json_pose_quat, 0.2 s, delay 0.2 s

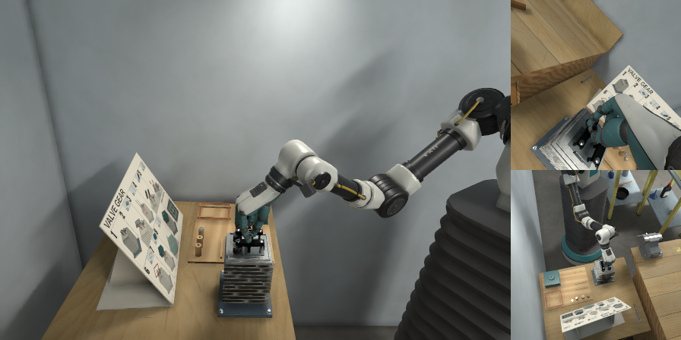R 605 -358 217, 0 -1 -100, 96 -26 1, 0, tips 6 38 125, 25 54 126, 7 45 70, -10 41 62, -22 41 55. Base. Camera 975 153 698, -53 -73 -43, -83 55 8
{"arm": {"position": [0.605, -0.358, 0.217], "rotation": [0.005, 0.795, 0.606, -0.002], "gripper": 0.000, "thumb": [0.006, 0.038, 0.125], "index": [0.025, 0.054, 0.126], "middle": [0.007, 0.045, 0.070], "ring": [-0.010, 0.041, 0.062], "little": [-0.022, 0.041, 0.055]}, "base": [0.000, 0.000, 0.000]}

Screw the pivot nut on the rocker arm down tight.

{"arm": {"position": [0.605, -0.359, 0.217], "thumb": [0.017, 0.046, 0.122], "index": [0.021, 0.046, 0.123], "middle": [0.006, 0.045, 0.070], "ring": [-0.010, 0.041, 0.061], "little": [-0.021, 0.041, 0.055]}}
